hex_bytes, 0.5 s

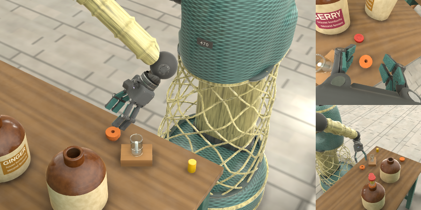R -113 1110 1167, -65 73 -23, -32 1 95, 76. Camera 1970, 1 67 74, 100 -2 0

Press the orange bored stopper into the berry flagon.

722819A43800800800528
